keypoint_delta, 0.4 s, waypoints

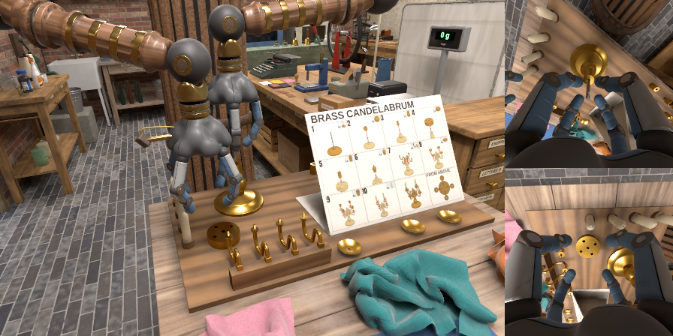R -120 364 625, 0 100 1, 47 -1 88, 91, tips 0 -56 179, 56 0 179, 0 55 179, -55 0 179. L -59 309 796, 0 100 0, -14 0 99, 37, tips 0 29 179, 29 0 179, 0 -28 179, -29 0 179. Base. Camera 515, -2 44 90, 100 4 0

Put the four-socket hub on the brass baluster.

R541548518531500482472501513t500500500i500500500m500500500r500500500 L534454520502500497500501505t500500499i501500500m500499500r500500500 B500500500
